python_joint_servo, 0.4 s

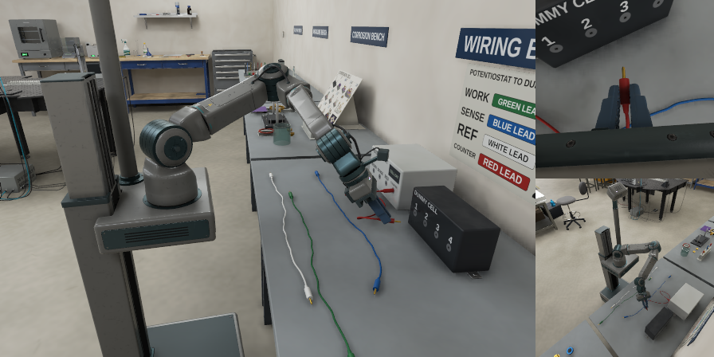R joints -28 69 -78 116 -65 -53 -75, 589 -259 928, 55 -30 -78, -47 -88 0, 11. Torso joints 530. Base. Camera 140 -969 1375, 19 90 -40, 98 -21 -1
arm.servo_j([-0.486, 1.200, -1.359, 2.030, -1.129, -0.927, -1.312])
arm.gripper.move(0.011)
torso.move(0.530)
base.move(0.000, 0.000, 0.000)

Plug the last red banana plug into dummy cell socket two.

arm.servo_j([-0.352, 1.241, -1.314, 1.885, -1.090, -1.115, -1.540])
arm.gripper.move(0.000)
